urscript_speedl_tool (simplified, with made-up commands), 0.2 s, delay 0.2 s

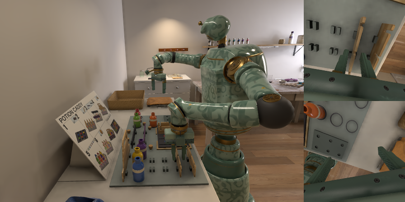R 40 291 1185, 0 100 0, -58 0 81, 110. L 100 436 610, 1 100 0, 100 -1 1, 28. Base. Camera 496, -1 30 95, 100 3 0

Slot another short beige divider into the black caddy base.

right: speedl(in_tool([0.000, 0.000, 0.000, 0.00, 0.00, 0.00]), a=5)
right: rq_move(0)
left: speedl(in_tool([-0.001, -0.002, 0.015, 0.00, 0.00, 0.00]), a=5)
left: rq_move(189)
set_base([0.000, 0.000, 0.00])
